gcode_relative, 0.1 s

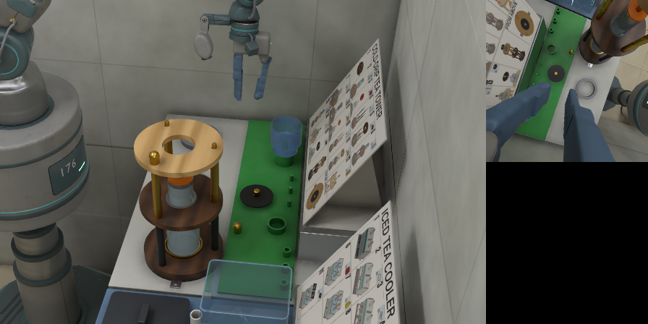R 523 215 291, 7 -23 -97, -94 -34 1, 29. Base. Camera 1070 -1076 1213, -30 72 -63, 92 40 2

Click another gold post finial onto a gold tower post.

G91 G1 X3.3 Y19.8 Z-11.3 A1.3 B0.2 C1.8 S29.1
